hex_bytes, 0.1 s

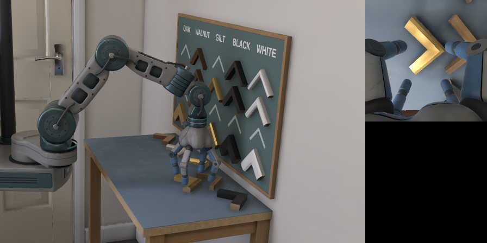R 66 592 1515, -1 100 -1, 90 0 -44, 99, tips 0 -59 157, 59 0 157, 0 59 157, -59 0 157. Base. Camera 641, 1 27 96, 100 -5 0

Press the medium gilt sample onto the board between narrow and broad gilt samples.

800800800800800800622800800800800800800800800800800800800800800800
